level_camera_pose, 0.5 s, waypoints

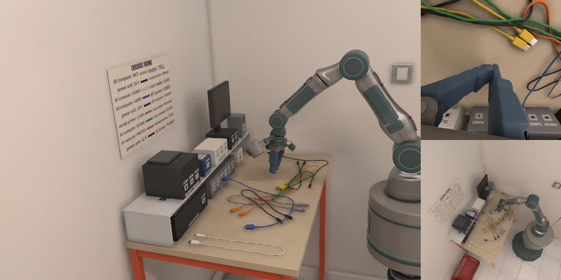R 232 716 1674, -11 99 8, -64 -1 -77, 0. Base. Camera 1594, -2 31 95, 100 8 0
R558679668489599508436499423000 B500500500

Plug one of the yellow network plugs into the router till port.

R562678663465594503491500400000
